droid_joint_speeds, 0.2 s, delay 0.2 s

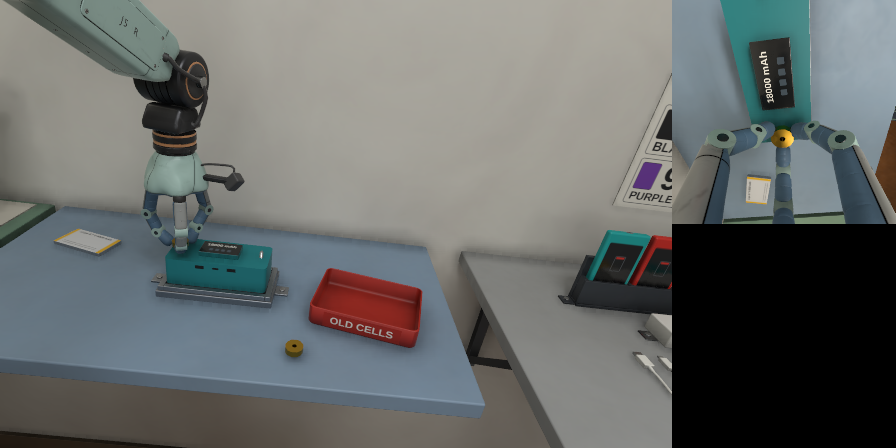R joints 15 31 79 3 60 -159, 537 -145 933, 0 1 -100, -79 61 0, 22, tips 0 -21 147, 15 9 146, -16 8 146. Torso joints 221. Camera -53 -348 1275, 90 -7 -44, -2 -99 12

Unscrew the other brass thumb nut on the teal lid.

[0.00, -0.01, 0.02, 0.00, -0.02, 2.24, 0.80, 0.000, 0.000, 0.000, 0.006, 0.002, 0.000, 0.000, 0.000, 0.000, 0.000]
